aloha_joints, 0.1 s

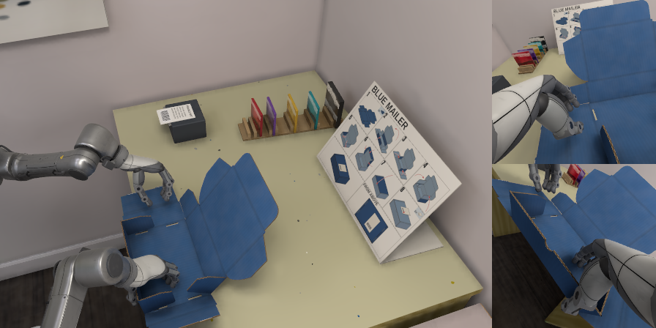R joints 22 30 -55 115 12 -76 44, 517 -75 21, -5 -3 -100, 92 40 -6, 79, tips 11 3 133, 25 99 135, 7 98 135, -11 99 131. L joints 10 23 -25 114 14 -69 56, 590 167 65, 7 -43 -90, -98 -18 1, 30, tips 15 -27 134, 25 -74 135, 6 -74 135, -11 -74 132. Torso joints 797. Base. Camera 534 -736 1074, 23 67 -71, 95 -32 1
[0.175, 0.396, -0.435, 1.990, 0.253, -1.209, 0.975, 0.29, 0.015, -0.027, 0.134, 0.025, -0.074, 0.135, 0.006, -0.074, 0.135, -0.011, -0.074, 0.132, 0.384, 0.519, -0.961, 2.013, 0.204, -1.322, 0.775, 0.77, 0.011, 0.003, 0.133, 0.025, 0.099, 0.135, 0.007, 0.098, 0.135, -0.011, 0.099, 0.131, 0.797, 0.000, 0.000, 0.000]

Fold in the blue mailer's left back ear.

[0.248, 0.330, -0.433, 1.922, 0.103, -1.316, 1.076, 0.30, 0.015, -0.027, 0.134, 0.025, -0.074, 0.135, 0.006, -0.074, 0.135, -0.011, -0.074, 0.132, 0.393, 0.514, -0.961, 1.983, 0.246, -1.329, 0.767, 0.85, 0.011, 0.003, 0.134, 0.025, 0.099, 0.135, 0.007, 0.115, 0.136, -0.011, 0.099, 0.131, 0.796, 0.000, 0.000, 0.000]
